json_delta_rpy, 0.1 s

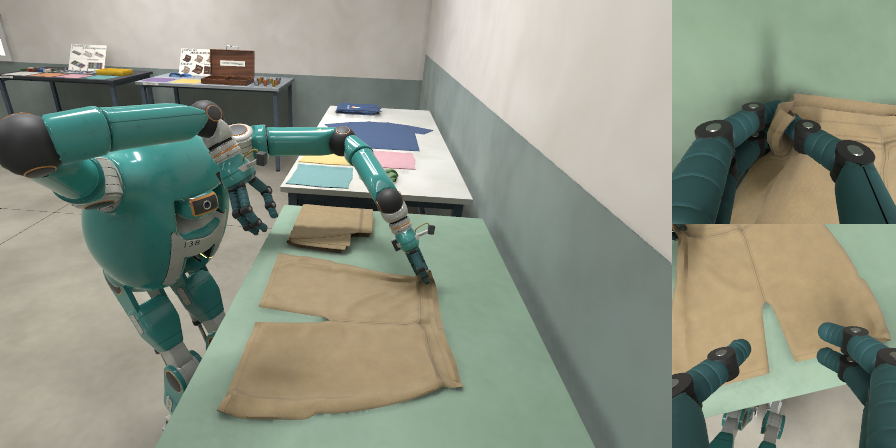R 459 -91 1088, 49 14 -86, 26 -97 -1, 55, tips 0 -36 145, 12 36 147, -12 35 146. L 718 261 839, 57 -6 -82, 40 -85 34, 0, tips 0 5 145, 12 -6 147, -12 -5 147. Base. Camera 999 -697 1479, -46 77 -45, 85 53 3

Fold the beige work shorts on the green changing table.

{"right": {"grip": 0.44}, "left": {"position": {"x": -0.3, "y": 2.0, "z": -0.2}, "rotation": {"roll": 0.0, "pitch": 0.0, "yaw": 0.6}}, "base": {"forward": -3.5, "left": 6.6, "turn_left": -0.7}}
